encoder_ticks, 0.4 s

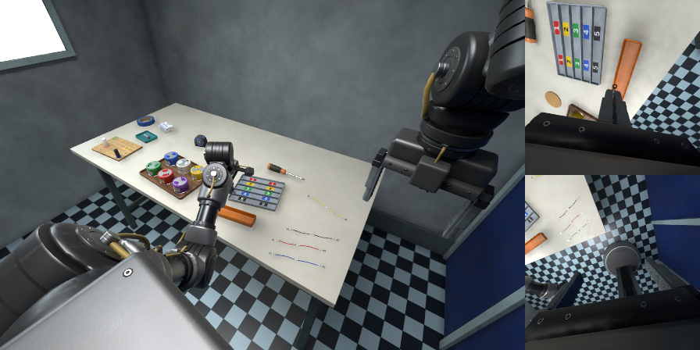R joints 148 -12 -131 95 -28 52 -155, 456 40 474, 0 0 -100, 0 -100 0, 110. L joints 23 17 25 95 9 -108 -111, 524 552 161, 23 15 -96, -92 -27 -27, 3. Torso joints 828. Camera 116 55 754, 59 49 -64, 64 -77 0
3729,1917,558,3125,1725,2639,282,110,2314,2238,2334,3134,2154,824,789,3,828

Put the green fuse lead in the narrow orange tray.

3729,1917,558,3124,1725,2639,281,110,2340,2208,2280,3016,2152,829,843,0,828
